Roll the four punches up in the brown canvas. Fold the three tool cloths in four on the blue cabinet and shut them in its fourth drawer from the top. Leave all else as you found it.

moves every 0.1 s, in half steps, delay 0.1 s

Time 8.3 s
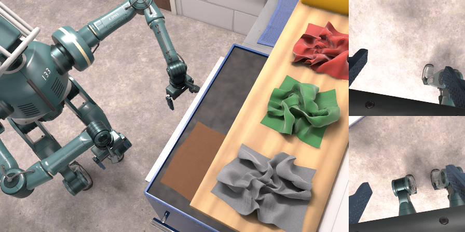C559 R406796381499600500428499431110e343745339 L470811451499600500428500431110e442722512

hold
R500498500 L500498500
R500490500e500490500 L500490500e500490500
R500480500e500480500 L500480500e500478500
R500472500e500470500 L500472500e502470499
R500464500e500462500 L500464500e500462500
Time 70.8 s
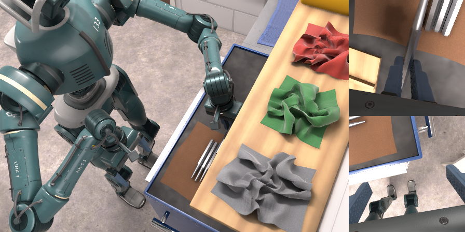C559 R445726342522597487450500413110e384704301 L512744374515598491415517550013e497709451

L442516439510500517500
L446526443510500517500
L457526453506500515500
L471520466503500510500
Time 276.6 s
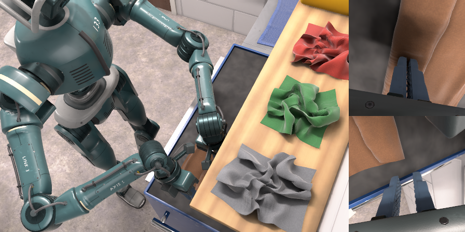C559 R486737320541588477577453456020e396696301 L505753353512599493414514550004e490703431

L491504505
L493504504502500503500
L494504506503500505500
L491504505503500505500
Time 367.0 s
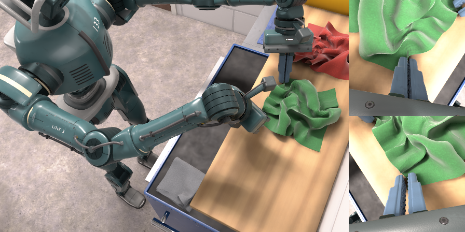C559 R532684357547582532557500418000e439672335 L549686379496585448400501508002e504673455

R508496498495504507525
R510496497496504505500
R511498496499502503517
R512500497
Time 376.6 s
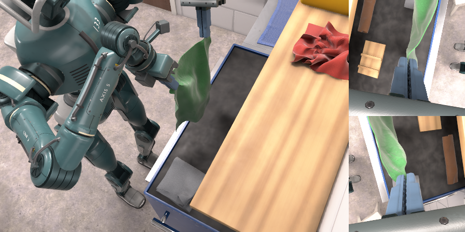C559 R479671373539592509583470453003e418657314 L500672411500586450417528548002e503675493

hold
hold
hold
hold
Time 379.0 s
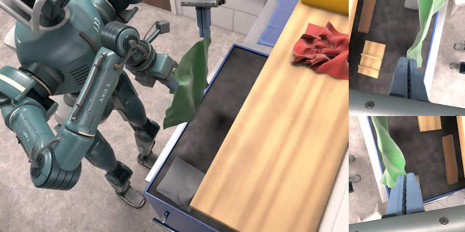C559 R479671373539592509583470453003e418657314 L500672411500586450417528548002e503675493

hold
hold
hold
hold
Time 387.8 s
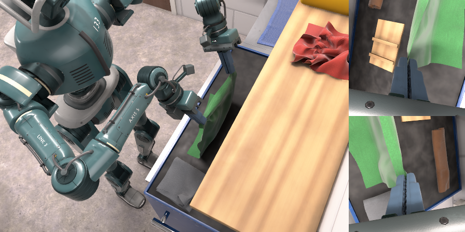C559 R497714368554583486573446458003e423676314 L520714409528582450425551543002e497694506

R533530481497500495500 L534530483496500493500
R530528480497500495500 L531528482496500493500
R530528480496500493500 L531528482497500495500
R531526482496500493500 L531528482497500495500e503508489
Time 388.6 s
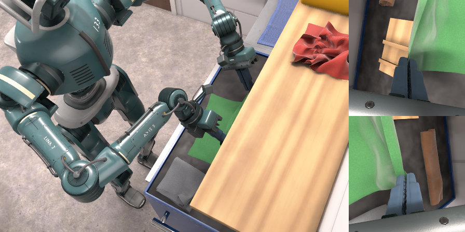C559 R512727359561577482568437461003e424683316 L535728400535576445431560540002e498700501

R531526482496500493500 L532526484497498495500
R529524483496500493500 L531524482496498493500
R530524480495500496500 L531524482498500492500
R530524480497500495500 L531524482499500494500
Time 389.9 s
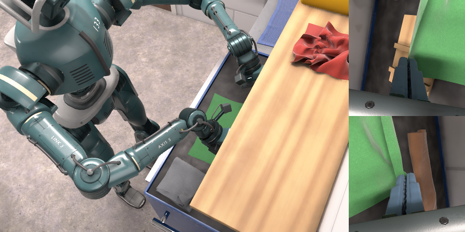C559 R525737352567571479562431464003e427689319 L548738392541571442436567537002e498706494

R490494503 L490488506
R486492508501500502500 L481480511501498502500
R483490510 L475478512502498503500
R480490509501500502500 L471478514504500502500
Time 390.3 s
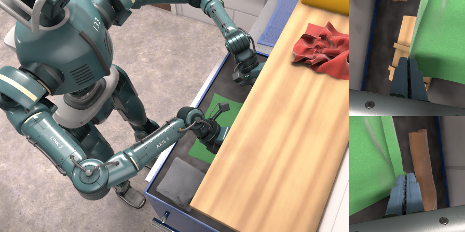C559 R523736353566572480563431464003e426688318 L545734394541572443435566537002e498704496

R478492510502500503500 L470482515504500502500
R479494512503500505500 L470484515503500505500
R479494512503500505500 L471488517503500505500
R479496512503500505500 L468490516503500505500
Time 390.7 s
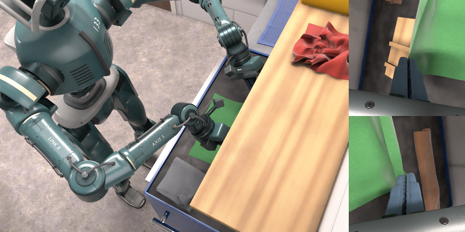C559 R518734355564574481565434462003e425687317 L538730397538574445433563538002e497702500

R478496510501500506500e498490497 L464492518503500505500
R478498513503500505500e498488497 L464494518503500505500
R476500514503500505500 L466498517504500507500
R475502512503500505500 L466502517
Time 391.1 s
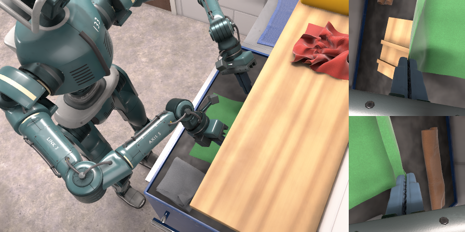C559 R512733358561577483568438461003e424686316 L529729402535577447430559540002e496701503

R475504512502500503500 L466506517502500503500
R474506515502500503500 L465510520503500505500
R474510515502500503500 L467512519
R474512515502500503500 L468514516502500503500
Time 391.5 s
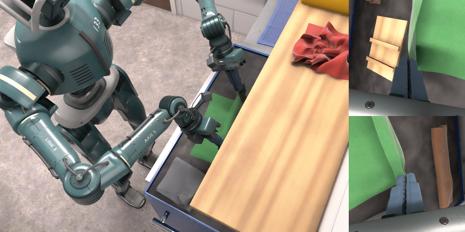C559 R507734361559579484569440460003e422686315 L523730406533579448428556541002e494700508

R475512512502502503500 L470516515502502503500
R478512513502500503500 L471518517502500503500
R478514513502500503500 L471520514
R479518512500500504500 L476522514501500502500
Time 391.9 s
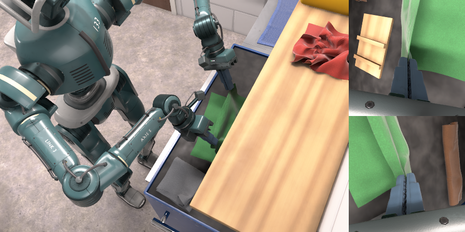C559 R502737364557581485571442459003e422688314 L516734409531580449427555541002e492701512

R481520511500500504500 L478526513
R482522513 L478530513501500502500
R483522510501500502500 L479530512501500502500
R486520508 L483526510
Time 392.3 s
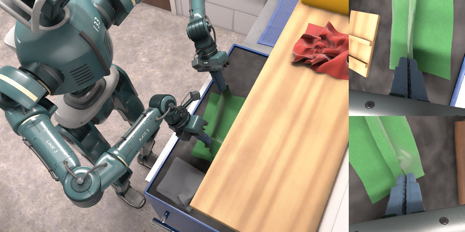C559 R497742367555582486572444459003e421691314 L511740412530581449426553542002e489701515

R491516505501500502500 L490520506
L495512503
R498502501
hold
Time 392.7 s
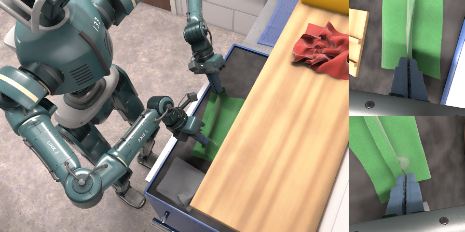C559 R496744368554583486573445458003e421692315 L508744413530581449426553542002e488702516

hold
hold
R500504500 L497506502
R499510503 L493512504
R496514505502500499500 L490518506
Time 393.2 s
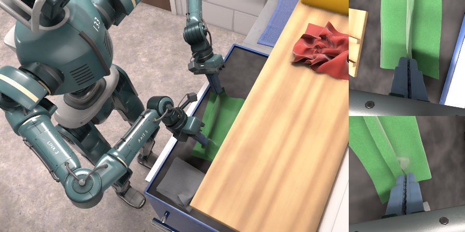C559 R496745368554583486573445458003e421692315 L508745414530581449426553542002e488702516

R494516506 L489522509
R494518506 L489522509
R495518507 L490520506
R496516505 L491518505501502502500
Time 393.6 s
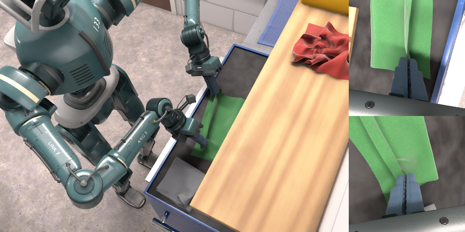C559 R494749369555582487572445458003e421695315 L505749415530581449426553542002e486703518

R495514503 L493518504
R495514503 L493516504
R496512505e500502500 L495512503
R496508505e503498501 L497508502
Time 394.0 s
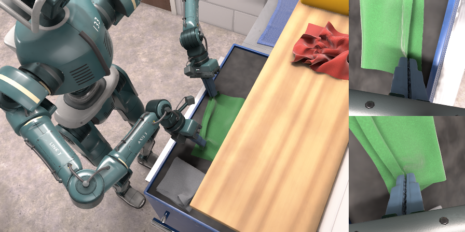C559 R493752370555582487572445458003e421696316 L504753416529581449426553543002e485704519

R497506502501500502500 L498508501
L498504501
hold
R500502500
hold
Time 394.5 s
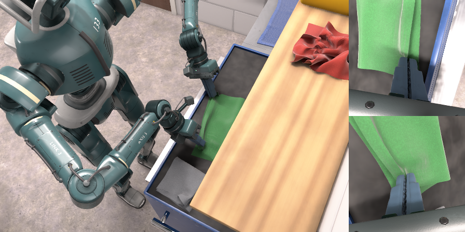C559 R493753370554583487573446458003e421696315 L503754416529581449426553543002e485704519

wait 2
R500500500500500500510 L500500500500498500510
R500500500500500500508 L500500500500498500507
hold
R498498501500500500507 L500498500499500498506
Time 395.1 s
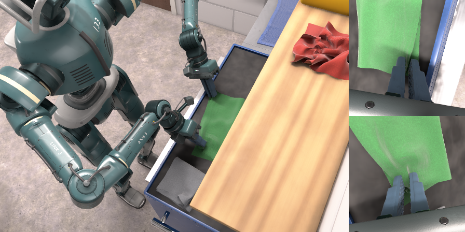C559 R493753370554583487573446458011e421696315 L503754416529581450426552542007e485704519

R497496502 L500496500
R497494502499498498505 L500496500500500500505
R495490503 L499492503
R492488502498500501504 L496488505500500500504
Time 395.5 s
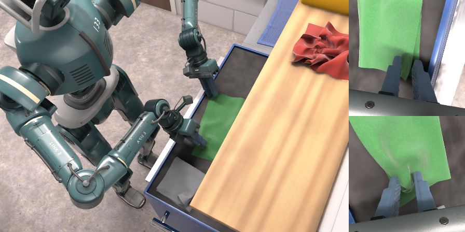C559 R492751371555582487573445459025e421696315 L503752417530581450426553542021e485704519

R489484504 L494482506
R488478507 L496478505
R490474503 L498474504e503482505
R495470503 L501470502
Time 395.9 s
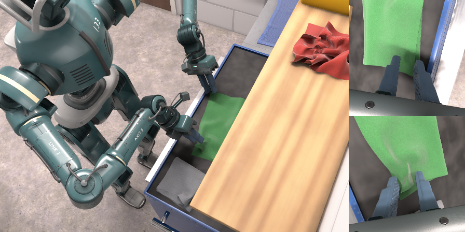C559 R489746372555583487573445459026e421694315 L502747418530581450426553542021e485701520

R497462502 L505462501
R497458502 L508458502500500500503
R498464501 L507462500
R500472500 L506472499
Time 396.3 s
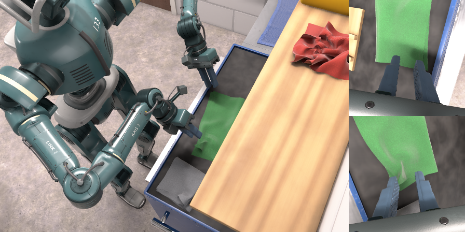C559 R489739372555583486573445459026e421689314 L504739418530581450426553542024e486698521

R500484500 L503486498
L502496499
hold
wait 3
R505506501 L503500501499494503500
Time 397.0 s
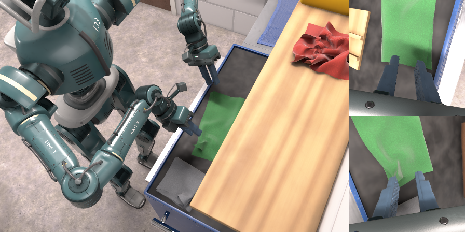C559 R489737372555583487573445459026e421688314 L504737418530581450426553542024e487697520

R511512503502500499494 L506500503501488506500
R518518503 L509500504502480511500
R523522503500500500491 L512498505501474513500
R524522505 L512498505502470515500
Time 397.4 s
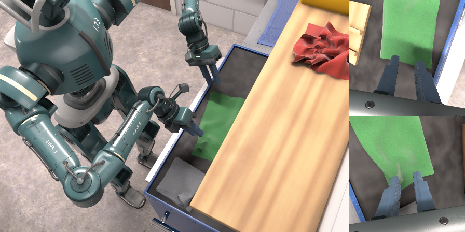C559 R492740373555583487573445459016e423691316 L506737418530583454419548533024e488698518

R521520504500500500495 L511500503502470515503
R518520503 L511502503502472515500
R515520503 L511500503502472515500
R514518504 L510500501502472515500
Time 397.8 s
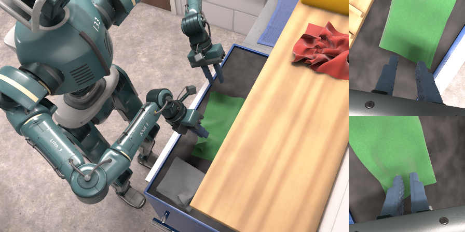C559 R496744374555583487573445458011e425693318 L508737419530587462408537514027e490700514

R511516503500502500496 L509500499501472513500
R507516500 L509502499501472513500
R503514501 L509502499500472516500
R501512502 L508502498502472515500
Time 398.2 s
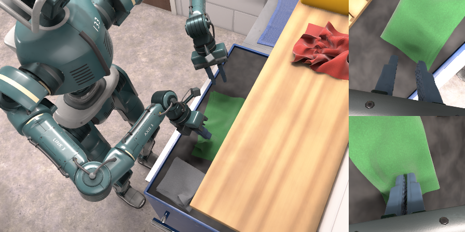C559 R498748374554583486572445458004e426695320 L510738419527591469404527494027e493702510

R500512500 L507502496502472515503
R499512498e499500498 L509502495502472515500
R497512499e499498498 L509504495502472515500
R497510499 L506506494503472517500
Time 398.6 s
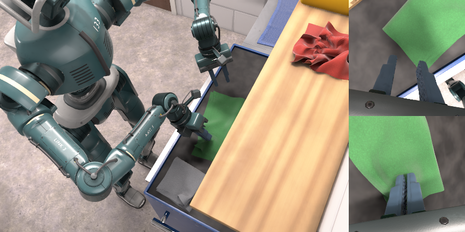C559 R498751374555583486572445458004e426695320 L512738418522594475405515473030e495704504

R496510500 L506506494503472517500
R496510500 L508506493504472514500
R496506500 L506506494504472514503
R495504499 L505508497502472515500
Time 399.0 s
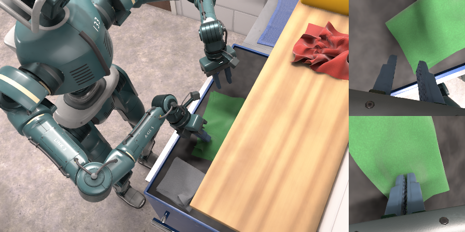C559 R497753374554583486572445458004e425696320 L514739417515597482412505453030e497705498

R494504497 L505508497502472515500e505500485
R491502496 L502508496503474512500
R487500494 L502506496502476508500
R483500487 L502506496504476507500
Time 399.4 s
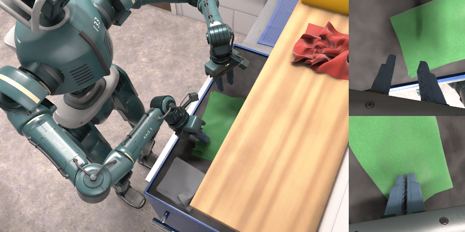C559 R496753373555583486572445458004e424697318 L515741416508599486424497436033e498706495

R479500484 L504508495504474507500
R477500484 L504510495504474507500
R476500482 L503512498504476507500
R475500480 L502512499505476509500
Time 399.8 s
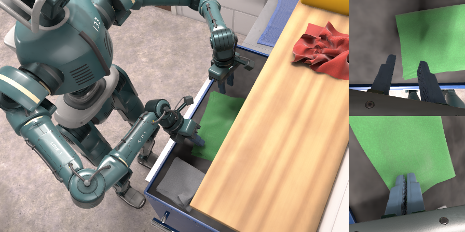C559 R491753370555583486572445458004e419696314 L516743415505599491438496422033e498707491

R475500480 L502510499505474509500
R477500481 L501510497502476508500
R479498484500500500504 L499512498501480506500
R480488486 L500514500502484503500
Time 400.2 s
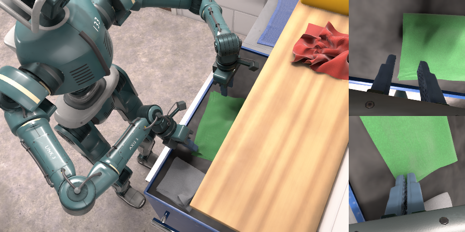C559 R486753365555583486572445458004e414696310 L516746415500600494454494412033e498709489

R483476487500500500504 L503516501501488502500
R484462488 L500518500501492502500
R485454490 L500516500501494502500
R488460491 L500514500500494500500
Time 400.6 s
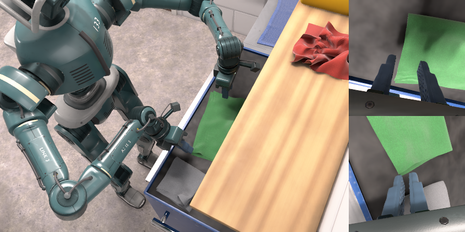C559 R482747363555583487572445458009e410692307 L516749415499600495462495408033e498711488

R493470492e492478491 L500510500500496500500
R496486498e497486495 L500506500500498500500
R500496500e498496497
Re499500498
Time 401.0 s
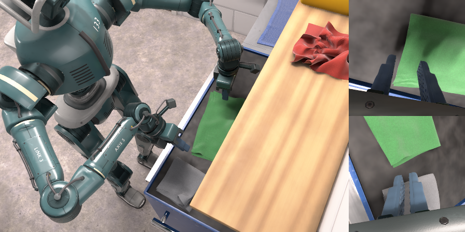C559 R480741362555583487572445458009e409689306 L516751415499600495464495407033e497711489

hold
R499498498500500500505
R494490490503500501500
R489480477507500500500 L500502500
R483470459510502501500 L499504498
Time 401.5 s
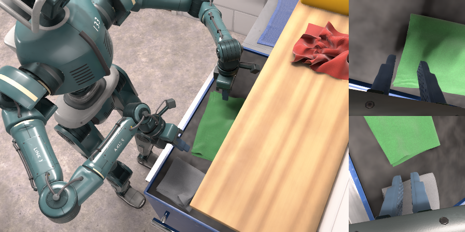C559 R479740360554583488573446457014e405688304 L516751415499600495464495407033e497711489

R478462446513502502503 L499504498
R476458442515502503500 L499504498
R474458443514502501503 L499504498
R476458442513502502500 L499506498501500502500
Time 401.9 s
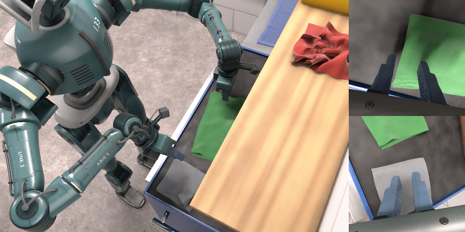C559 R475731348553585496572452450020e389683297 L516752415499600495464495407033e497712488

R476462442514502504500 L500506500
R477462440514504504500 L500506500
R474462439513504502504 L500504500
R474464439513504502500 L500504500
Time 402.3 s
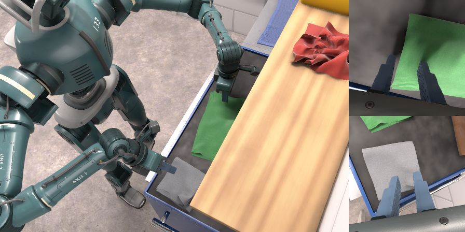C559 R469722335552586503572459444024e373680295 L516753414498600495464495407033e497712488

R475464441514504504503 L500506500
R476464438514504504500 L499506498
R477466440514504504500 L499504498
R479474452511504503500e471490505 L500504500
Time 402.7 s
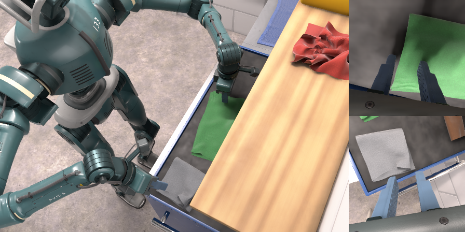C559 R464714321550586511571466438027e363678296 L515755414498600495464495407033e497713488

R485482467e479492503
R493492483503502501500e492494502
R499498494
hold
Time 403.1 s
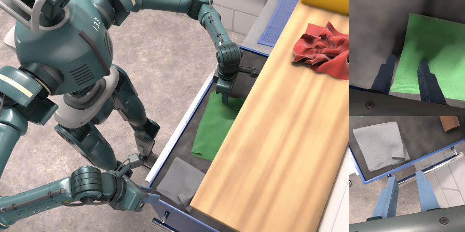C559 R461711315550586514570470435027e360677296 L515755414498600495464495407033e497713488

hold
hold
L500502500
L500504500
L500506500
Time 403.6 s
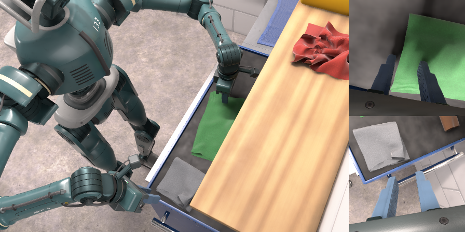C559 R461711315550586514570470435027e360677296 L516755414498600495464495407033e497713488

L500508500
L500508500
L500508500
L500508500
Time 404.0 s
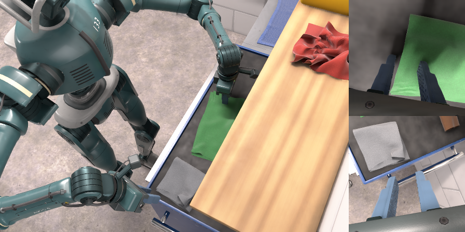C559 R461711315550586514570470435027e360677296 L516757414498600495464495407033e496713488

L500500500
hold
hold
hold
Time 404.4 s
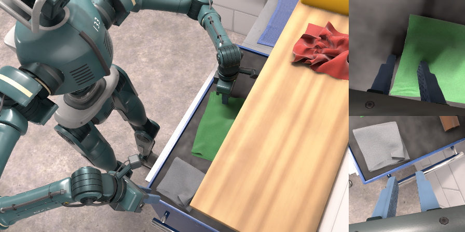C559 R461711315550586514570470435027e360677296 L516757414498600495464495407033e496713488

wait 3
L500504500
L500506500
L500508500
L500510500500500500495
hold
L499510498500500500494
L498510497
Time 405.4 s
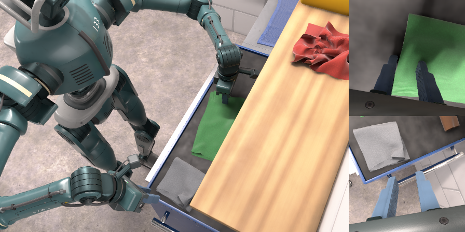C559 R461711315550586514570470435027e360677296 L516757414498600494464494407025e496714488

L499510498502500499495
L499510498
L497510499503500501494
L498510497
